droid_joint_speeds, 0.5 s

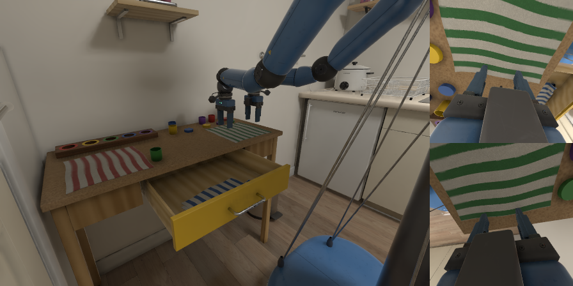R joints -13 35 57 0 -92 -77, 622 -90 812, -1 0 -100, 100 -1 -1, 61. L joints -12 35 58 0 -93 -78, 623 99 812, 0 0 -100, -100 0 0, 60. Torso joints 672. Base. Camera -129 693 1078, 76 -54 -36, -58 -81 -2

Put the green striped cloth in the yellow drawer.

[0.00, 0.03, -0.22, 0.00, 0.21, 0.00, 0.35, 0.05, 0.00, -0.17, 0.00, 0.17, -0.05, 0.36, 0.000, 0.000, 0.000, 0.000]
